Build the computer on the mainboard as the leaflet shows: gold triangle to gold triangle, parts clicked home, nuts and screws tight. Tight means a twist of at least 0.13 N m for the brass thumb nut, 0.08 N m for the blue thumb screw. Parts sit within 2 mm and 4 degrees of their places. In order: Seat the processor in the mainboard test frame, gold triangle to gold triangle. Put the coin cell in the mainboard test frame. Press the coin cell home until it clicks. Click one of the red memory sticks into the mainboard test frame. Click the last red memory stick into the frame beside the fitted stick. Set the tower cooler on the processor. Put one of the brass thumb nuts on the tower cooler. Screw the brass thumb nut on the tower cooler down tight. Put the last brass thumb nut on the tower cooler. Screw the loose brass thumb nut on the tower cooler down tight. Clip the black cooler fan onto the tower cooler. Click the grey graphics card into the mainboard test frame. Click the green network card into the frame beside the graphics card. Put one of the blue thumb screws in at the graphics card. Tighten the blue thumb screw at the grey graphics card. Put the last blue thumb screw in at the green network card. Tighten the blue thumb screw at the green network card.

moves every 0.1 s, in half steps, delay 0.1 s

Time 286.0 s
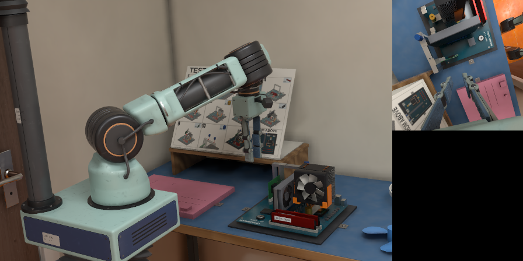C516 R525646705501600500445501416030e524563618

R384510523499446502500e484504532
R380512521499446502500e480504537
R379512523499446502500e475506541
R379512523499446502500e471510546
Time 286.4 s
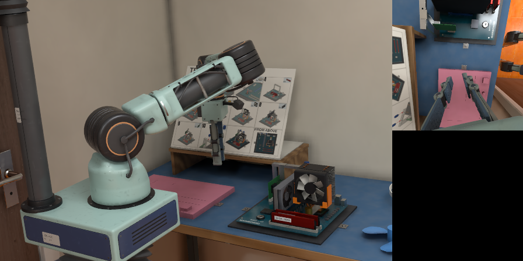C516 R499648710501600500484500401030e520563627

R382514522499446502500e469516549
R385516521500446500500
R385518521500444500500
R382520522501442503500
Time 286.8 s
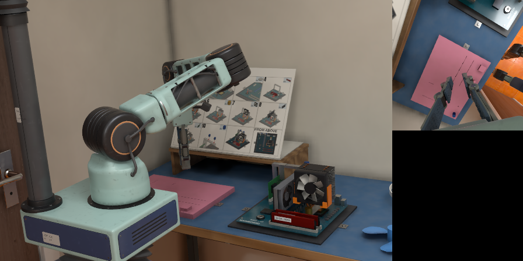C516 R473652715501600500526500403030e511566638

R384520523501440503500e451526554
R387522522500438500500e444528555
R392524521500436500500e440528553
R401524520502436501500
